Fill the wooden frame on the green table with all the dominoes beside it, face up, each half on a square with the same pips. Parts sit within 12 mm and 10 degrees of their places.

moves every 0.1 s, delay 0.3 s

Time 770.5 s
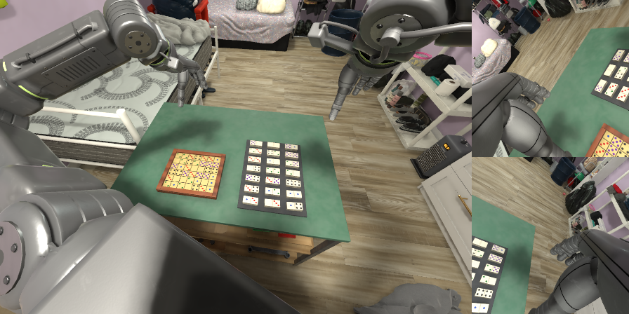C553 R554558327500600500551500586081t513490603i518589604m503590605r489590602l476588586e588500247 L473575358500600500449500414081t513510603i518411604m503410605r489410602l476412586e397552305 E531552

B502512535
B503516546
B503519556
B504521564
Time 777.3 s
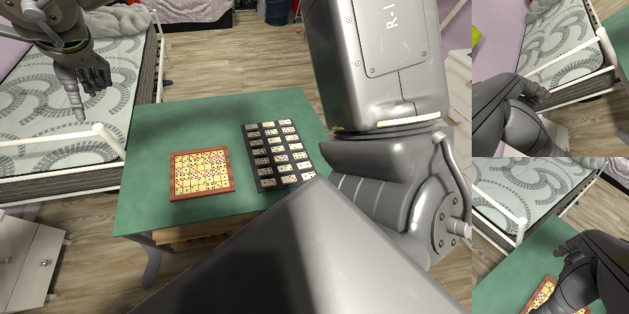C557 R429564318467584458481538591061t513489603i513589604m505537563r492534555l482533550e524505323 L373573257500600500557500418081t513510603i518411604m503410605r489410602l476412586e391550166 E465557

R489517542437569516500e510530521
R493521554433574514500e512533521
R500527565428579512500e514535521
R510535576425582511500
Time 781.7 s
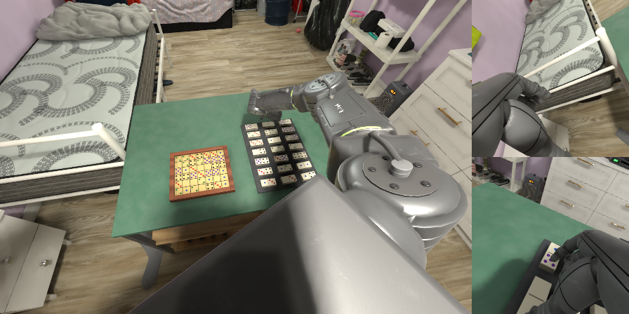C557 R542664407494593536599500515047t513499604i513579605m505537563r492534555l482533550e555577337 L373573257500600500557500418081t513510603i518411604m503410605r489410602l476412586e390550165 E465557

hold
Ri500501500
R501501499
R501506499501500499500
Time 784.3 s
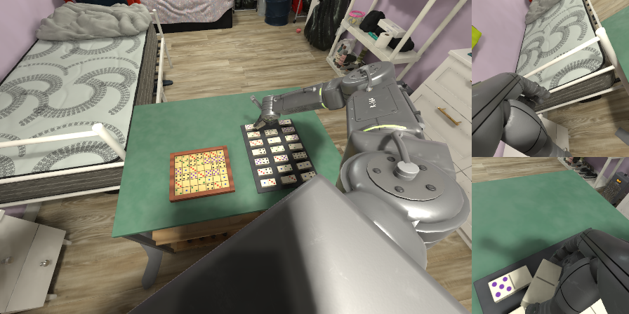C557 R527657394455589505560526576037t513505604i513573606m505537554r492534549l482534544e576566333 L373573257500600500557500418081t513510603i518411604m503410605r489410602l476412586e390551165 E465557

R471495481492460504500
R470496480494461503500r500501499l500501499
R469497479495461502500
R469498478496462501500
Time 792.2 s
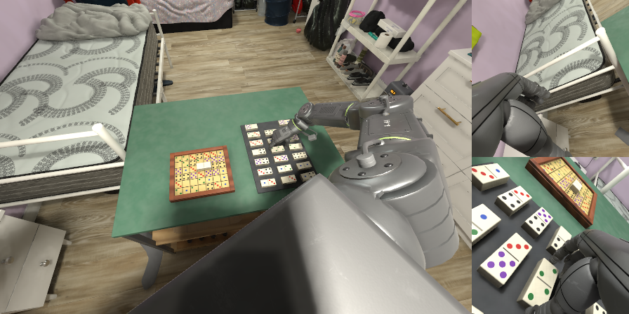C557 R549670369500600500402500481040t513503604i513574605m505537562r491534555l482532550e586578323 L373573257500600500557500418081t513510603i518411604m503410605r489410602l476412586e390550165 E465557

Rt501511500i501489500m500500497r500500497l500500498
Rt501513500i501488500l501500498
Rt501514500i501487500m500500497r500500498l501501498
Rm500500497r500500498l501501498
R500500499i501487499r500500498l500500498
R499500499m500500497r500500498l500500498
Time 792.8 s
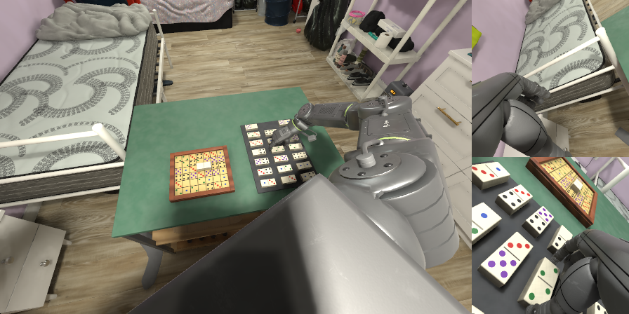C557 R549670369500600500402500481038t513505604i513573605m505537559r491534553l483533548e586579323 L373573257500600500557500418081t513510603i518411604m503410605r489410602l476412586e390550166 E465557

hold
Rm500500498r500500498l500501498
Rm500500498r500501498
hold
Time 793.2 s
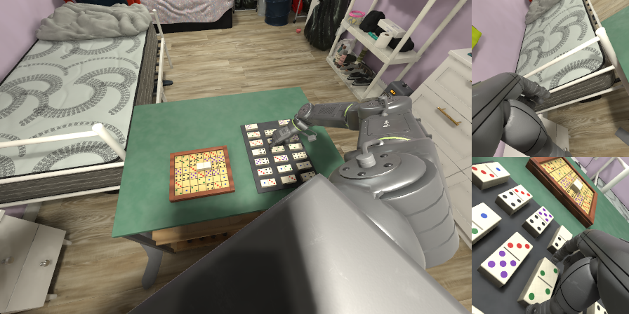C557 R549670369500600500402501481038t513505605i513572605m505537556r492534551l482533545e586579323 L373573257500600500557500418081t513510603i518411604m503410605r489410602l476412586e390551166 E465557

R500497499
R501483499m500501499r500501499l500501499
R499468499
R488465498
R472473496
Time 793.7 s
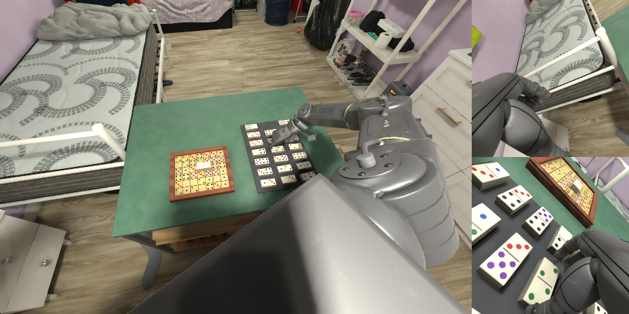C557 R549667369500600500402501481038t513505605i513572605m505538553r492535548l482535543e587578322 L373573257500600500557500418081t513510603i518411604m503410605r489410602l476412586e390550165 E465557

R451483493r500501499
R435488492
R424491491e478505515
R422493490e471507518
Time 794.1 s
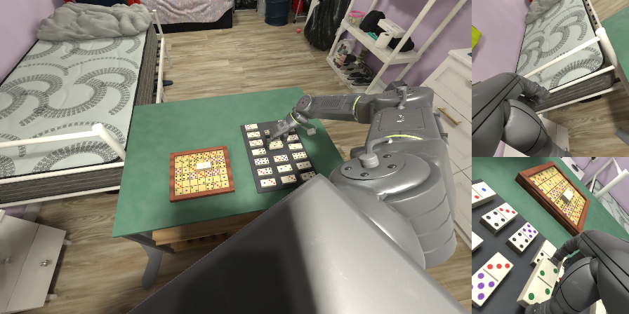C557 R538659368501600500402501481038t513505605i513572605m505538553r492536547l482535543e590572322 L373573257500600500557500418081t513510603i518411604m503410605r489410602l476412586e390551166 E465557

R421495490e465509519
R421497489e460511519
R421498490
R422499490501501501500
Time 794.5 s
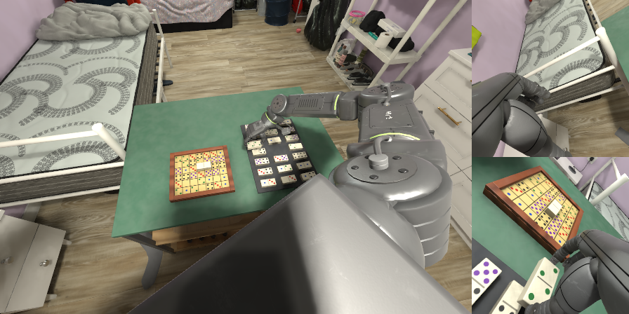C557 R511657365501600500402501481038t513505605i513572605m505538553r492536547l482535543e581574328 L373573257500600500557500418081t513510603i518411604m503410605r489410602l476412586e390550166 E465557

R422501490
R422503489
R422504489e434511509
R422505490
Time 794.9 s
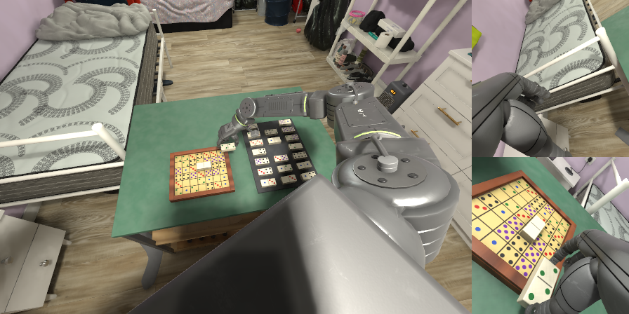C557 R483657361500600501402501482038t513505605i513572605m505538553r492536547l482535543e565578334 L373573257500600500557500418081t513510603i518411604m503410605r489410602l476412586e390550165 E465557

R426507491
R432509491
R445511492
R459511494
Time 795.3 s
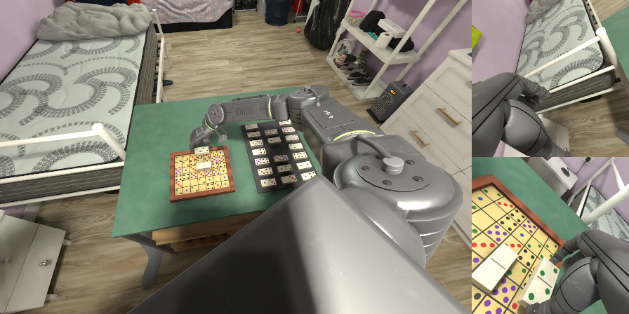C557 R460659359500600500402500482038t513505605i513572605m505538553r492536547l482535543e542583335 L373573257500600500557500418081t513510603i518411604m503410605r489410602l476412586e391551165 E465557

R477508496
R491504498
hold
hold
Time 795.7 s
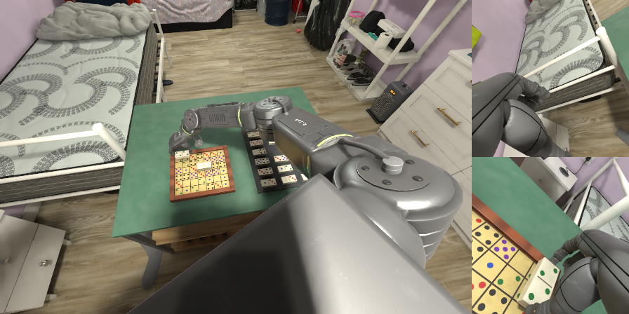C557 R443662356500600501402500482038t513505605i513572605m505538553r492536547l482535543e525587331 L373573257500600500557500418081t513510603i518411604m503410605r489410602l476412586e391551165 E465557

R501500500
hold
hold
R502503500500501499500
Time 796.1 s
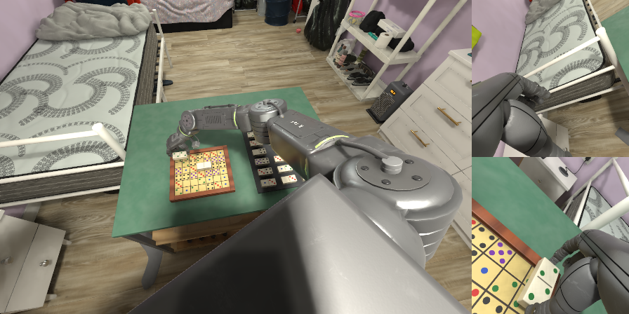C557 R443663356500600501402500482038t513505605i513572605m505538553r492536547l482535543e524587330 L373573257500600500557500418081t513510603i518411604m503410605r489410602l476412586e391551165 E465557

R503507501
R503509501
R502508500t500510500i500490500
R502506500t500503500i500497500
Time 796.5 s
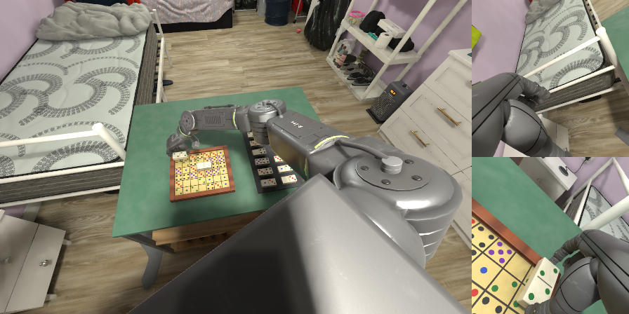C557 R443664357501600501402501482038t513505605i513572605m505538553r492536547l482535543e523588330 L373573257500600500557500418081t513510603i518411604m503410605r489410602l476412586e391551165 E465557

R501504499t500499500i500501500
Rt500499500i500501500
Rt500498500i500502500
Rt500498500i500502500
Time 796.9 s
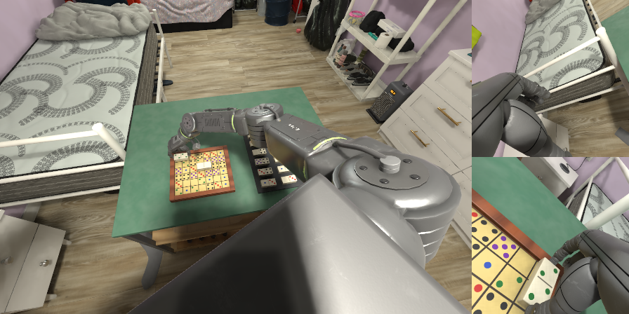C557 R443667357501600501402501483040t513503605i512574605m505538553r492536547l482535543e522589329 L373573257500600500557500418081t513510603i518411604m503410605r489410602l476412586e391551165 E465557

Rt500496500i500503500
R502500500t500498500i500504500m500499504r500499503l500500501
Rm500498506l500498505
Rm500499506r500497504l500499503
R501496499m500500505r500499504
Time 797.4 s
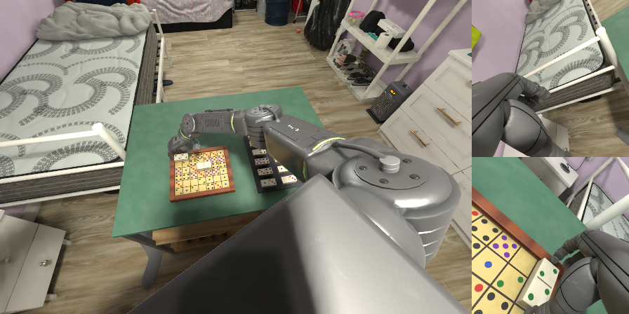C557 R443667357501600501402501483046t513500605i512578605m505538554r492536548l482535543e521590328 L373573257500600500557500418081t513510603i518411604m503410605r489410602l476412586e391551165 E465557

R501484499m500500504r500500504l501499502
R503472501500501500500l501499503e513480514
R513471506500507500500r500500502
R526478514500514500500t500502500i500497500r500500502l500500502
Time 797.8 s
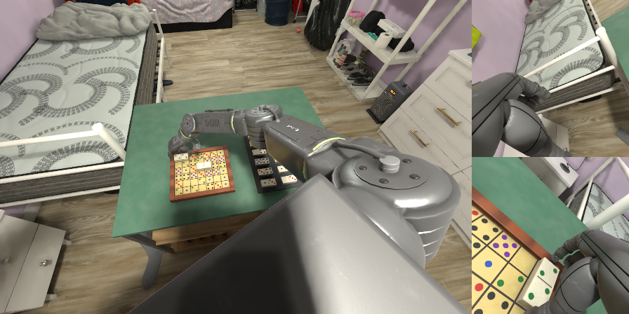C557 R443665357501600501402501483046t513500605i512579605m505536561r492534553l482533547e522589329 L373573257500600500557500418081t513510603i518411604m503410605r489410602l476412586e391551165 E465557

R543488524500524500500t500508500i500491500
R557493532500532500500t500511500i500488500
R565497537499537501500t500511500i500488500
R568499537499539501500t500509500i500495500e548479507
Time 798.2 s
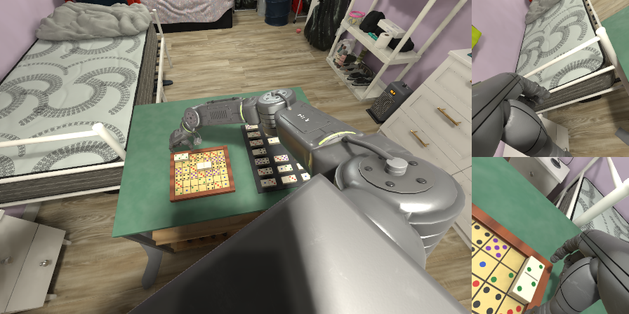C557 R452658363502600501400502502038t513504605i512573605m505536562r492534556l482533550e533581335 L373573257500600500557500418081t513510603i518411604m503410605r489410602l476412586e391551165 E465557

R568501538499539501500t500498500
R568502538500539500500t500502500i501494500r500500499l500500499
R567504538500539500500t500499500i500497500l501500500
R568505538500540500500t500504500
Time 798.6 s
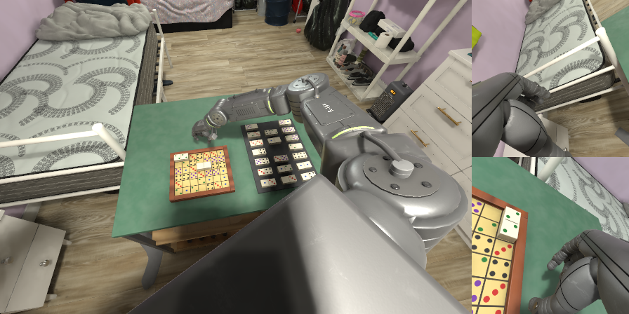C557 R472657374501600500409501541026t513513605i512565605m505536562r492534556l482533550e550574338 L373573257500600500557500418081t513510603i518411604m503410605r489410602l476412586e390551165 E465557

R568506539500540501500t500504499i500497499
R568507539501539500500t501508499i501492499m500500498r500500499l500500499
R564509537501537500500t500501500i500501500m500500501r500500501l499500500e514505493
R559512534501534500500m500500501
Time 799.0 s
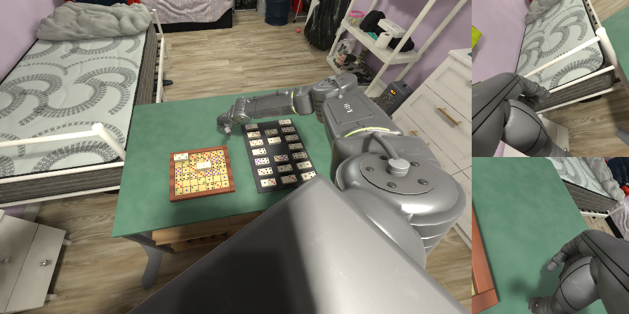C557 R495659388501600499437501578022t513514605i513562605m505536562r492534555l483533550e564575335 L373573257500600500557500418081t513510603i518411604m503410605r489410602l476412586e390550165 E465557

R548514527501529500500r500500501l500500501
R536513520501522500500
R521509511500513500500
R510504505500506500500
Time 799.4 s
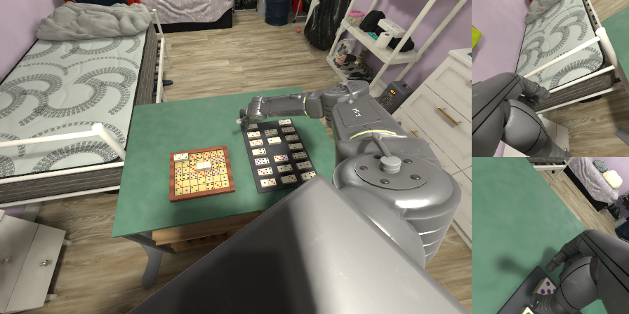C557 R518664401500600500477500597021t513516605i513562605m505536562r492534556l482533550e567578333 L373573257500600500557500418081t513510603i518411604m503410605r489410602l476412586e390550165 E465557

hold
hold
hold
R499507500
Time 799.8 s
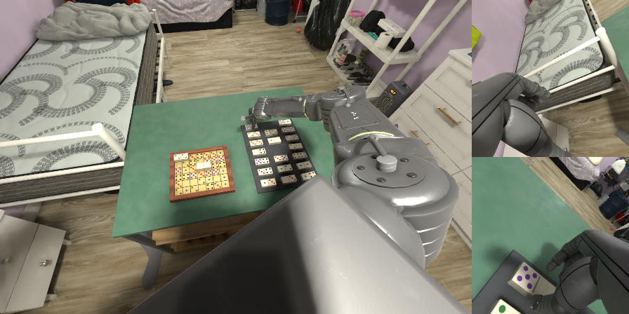C557 R521665403500600500485500599021t513516605i513562605m505536562r492534556l482533550e567580333 L373573257500600500557500418081t513510603i518411604m503410605r489410602l476412586e390550165 E465557

R497514500t500504500i500498500
R497515499t500506500i500496500
R498510499t500506500i500496500
R500504499t500505500i500496500
Rt500501500i500499500
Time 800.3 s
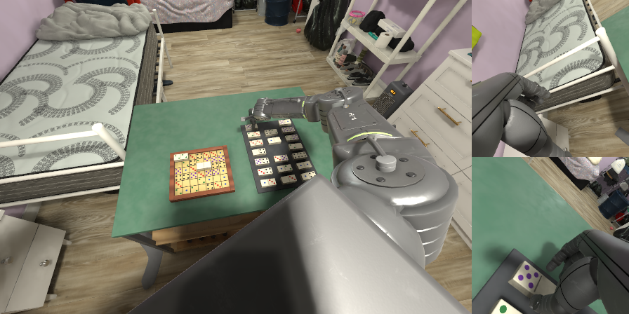C557 R521668403500600500485500599019t513517605i513562605m505536562r492534556l482533550e564582333 L373573257500600500557500418081t513510603i518411604m503410605r489410602l476412586e390550165 E465557

Rt500505499i500494499m500500499r500500499l500500499
Rt501510497i501490497m500500497r500500497l500500498
Rt501512497i502488497l501500498
R501497499t501512497i502488497m500500497l501500498
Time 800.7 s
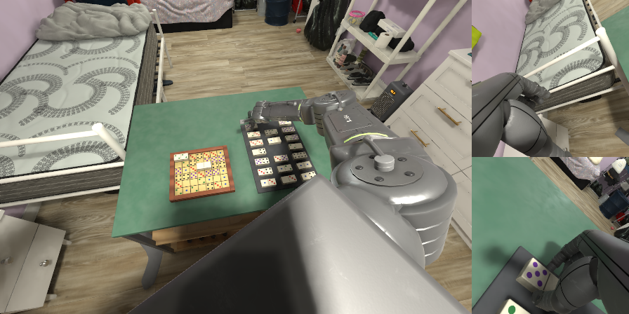C557 R521670403500600500485500599013t513521604i513559605m505536560r492534554l482533549e563583332 L373573257500600500557500418081t513510603i518411604m503410605r489410602l476412586e390550165 E465557

R501482499m500500497r500500498l501501498
R499468498500499500500r500500498
R490466492500494500500m500500497r500500498l500500498
R479474484500488500500
R463484472500479500500m500500497r500500498l500500498e503489503
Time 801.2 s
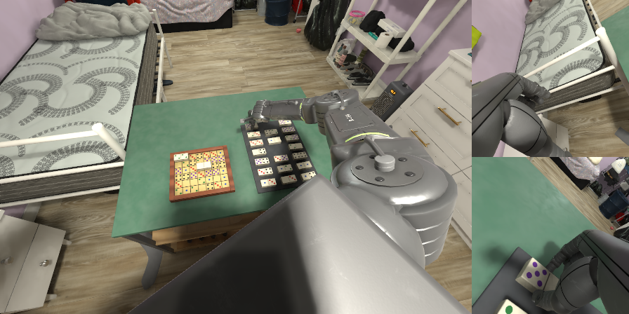C557 R521666403500600500485500599013t513522604i513558605m505536557r492534552l483533547e566580332 L373573257500600500557500418081t513510603i518411604m503410605r489410602l476412586e390550165 E465557

R451489464500472500500e498491504
R443492458500468500500m500501498r500500498l500501498e492493505
R441494456500466500500
R441495455499465500500
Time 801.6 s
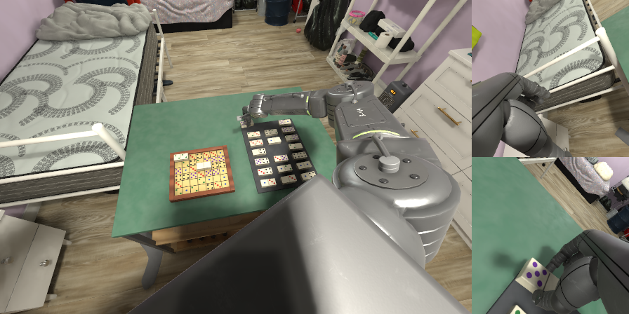C557 R507658394501600500460500592013t513522604i513558605m505536554r492534549l482533544e569576333 L373573257500600500557500418081t513510603i518411604m503410605r489410602l476412586e390550165 E465557

R441497455499465500500m500501499r499501499l500501499
R441499455499465501500
R441500455499465501500e464496510
R441501455499465500500e457494510
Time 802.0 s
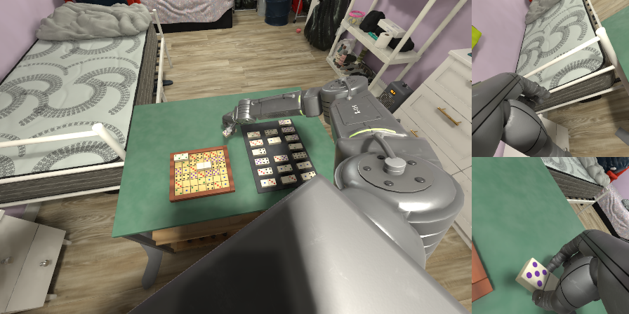C557 R490657381501600500430501572014t513522604i513558605m505538553r492534548l482534543e564575335 L373573257500600500557500418081t513510603i518411604m503410605r489410602l476412586e390551165 E465557

R441502455500466500500r500501499e450494509
R441503456500466500500e448499504
R442504456500466501500
R445506458499468501500
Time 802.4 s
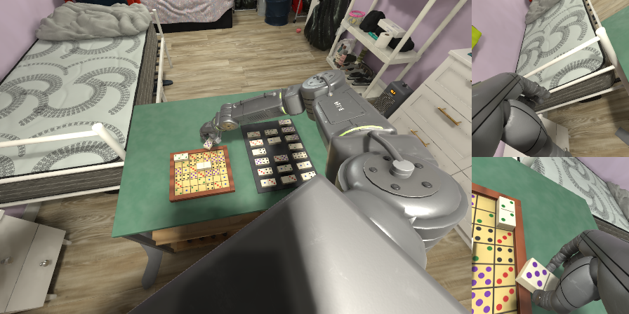C557 R469657365501600500407501537014t513522604i513558605m505538552r491535547l482535543e551573338 L373573257500600500557500418081t513510603i518411604m503410605r489410602l476412586e390550165 E465557

R450508461499470501500
R459509468500475501500
R469510475500481501500
R483507485500489500500
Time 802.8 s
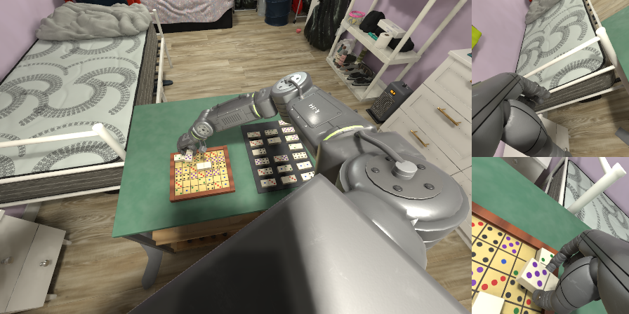C557 R448660349501600500400501495014t513522604i513558605m505538552r491536547l482535543e534578337 L373574257500600500557500418081t513510603i518411604m503410605r489410602l476412586e391551165 E465557

R493503493500495500500
hold
hold
hold
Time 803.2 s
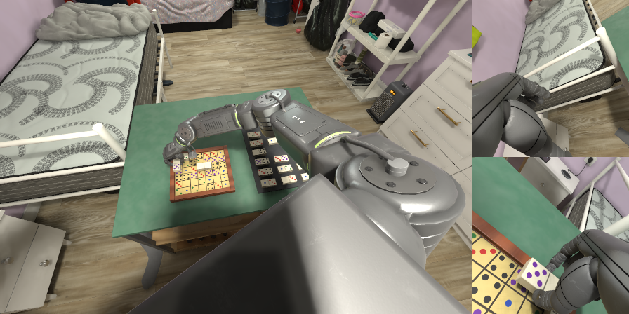C557 R441663345501600500402501482014t513522604i513558605m505538552r491536547l482535543e526584333 L373574257500600500557500418081t513510603i518411604m503410605r489410602l476412586e391551165 E465557

hold
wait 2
R502499500
hold
Rt502512497r500501500
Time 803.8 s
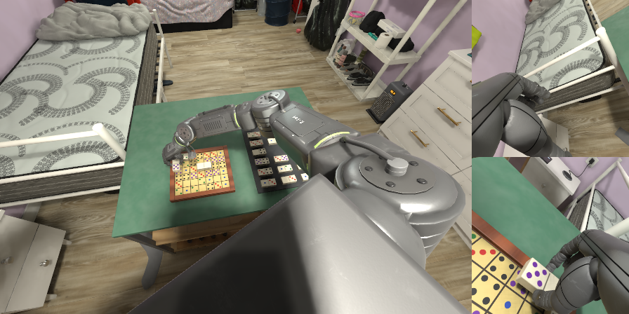C557 R441663345501600500402501482014t513522604i513558605m505538552r491536547l482535543e526584333 L373574257500600500557500418081t513510603i518411604m503410605r489410602l476412586e391551165 E465557

hold
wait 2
R501499499e504513495
Re507522491
Re509530486
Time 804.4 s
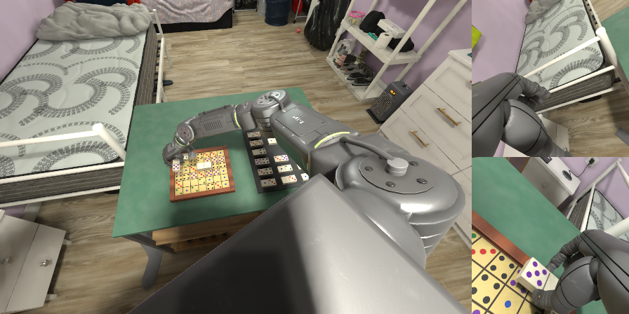C557 R441663345501600500402501482014t514522604i513558605m505538552r492536547l482535543e526584333 L373574257500600500557500418081t513510603i518411604m503410605r489410602l476412586e391551165 E465557

Re507530484
Re504530481
Re502530480
Re499529478
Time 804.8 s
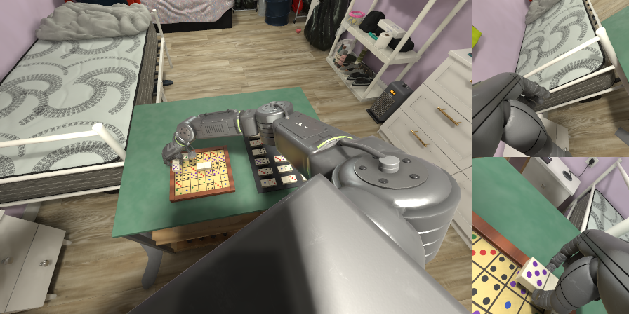C557 R441662345501600500402501482014t514522604i513558605m505538552r492536547l482535543e529592329 L373573257500600500557500418081t513510603i518411604m503410605r489410602l476412586e391551165 E465557

Re496528476
Re493526474
Re492522477
hold
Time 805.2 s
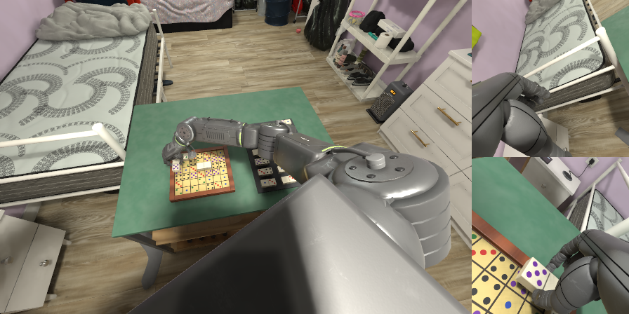C557 R441662345501600500402501482014t514522604i513558605m505538552r492536547l482535543e529602322 L373573257500600500557500418081t513510603i518411604m503410605r489410602l476412586e391551165 E465557

R501499500
hold
hold
R502499499501500501500
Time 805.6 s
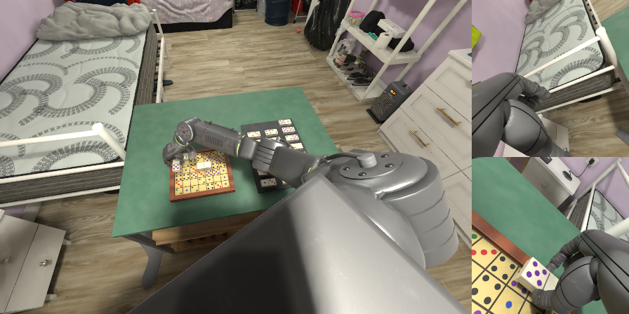C557 R441662345501600500402501482014t514522604i513558605m505538552r492536547l482535543e528607316 L373573257500600500557500418081t513510603i518411604m503410605r489410602l476412586e391550166 E465557

R502501499
R503507499501501501500
R502512499t500509498i500492498
R502512499t500503500i500497500
R501508499t500499500i500501500
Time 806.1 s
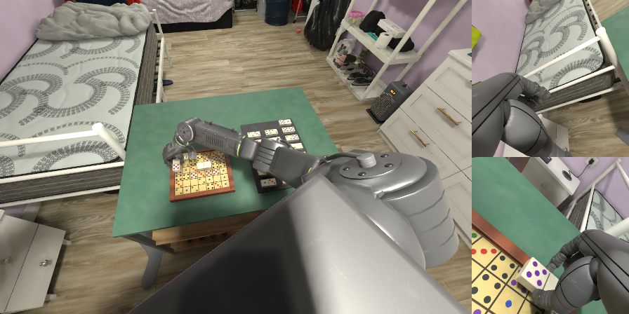C557 R442663345500600501402500482014t514522604i513558605m505538552r492536547l482535543e528608316 L373573257500600500557500418081t513510603i518411604m503410605r489410602l476412586e391550166 E465557

R501504499t500499500i501501500
Rt500498500i500502500
Rt500498500i500502500
R501499500
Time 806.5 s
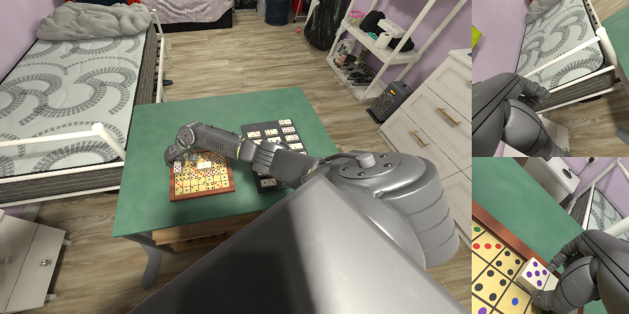C557 R442667345500600501401500483016t513520605i513560605m505538552r492536547l482535543e528608315 L373573257500600500557500418081t513510603i518411604m503410605r489410602l476412586e391550166 E465557

Rt500497500m500499503r500500501l500499502
R501496500m500499505r500498505l500498504
R501484500m500500505r500499503l500499503
R504472500m500500505r500499505l501498503
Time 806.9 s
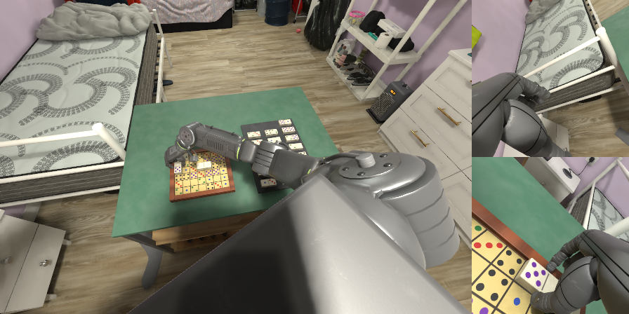C557 R442667345500600501401500483020t513517605i513562605m505537554r492536548l482534544e528609315 L373573257500600500557500418081t513510603i518411604m503410605r489410602l476412586e391550166 E465557

R515472499500504500500t499499500m500500505r500499504l501500504
R530480498501509500500m500499504
R551489496502516500500
R568494495502521500500i500501500r500500501l500500501
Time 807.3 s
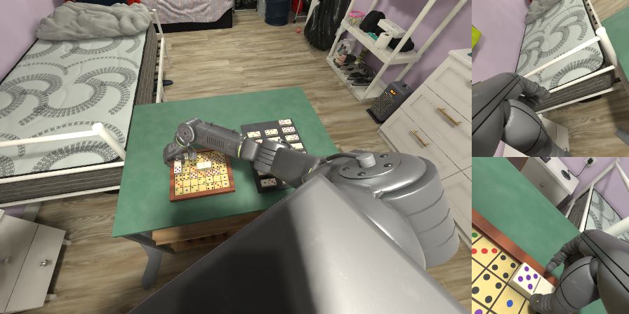C557 R443660345500600501401500484021t513516605i513562605m505537560r492534553l482532548e531608317 L373573257500600500557500418081t513510603i518411604m503410605r489410602l476412586e391550166 E465557

R578497494502524500500
R581498494503525500500e579501474
R581499494503526499500
R581501494503526499500
